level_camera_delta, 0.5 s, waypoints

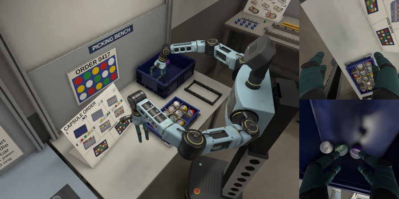R 47 1048 1250, -30 94 -14, 80 17 -58, 43, tips 19 -29 131, 19 29 131, -19 29 131, -19 -29 131. L -56 911 662, 0 100 0, -40 0 92, 112, tips 18 66 131, 19 -66 131, -19 -66 131, -19 66 131. Base. Camera 1160, 0 72 69, 100 0 0

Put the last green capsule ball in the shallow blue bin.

R472524516499514503501t500499500i500501500m500500500r500499500 L500499499500500500500t500500500i500500500m500500500r500500500 B500500500
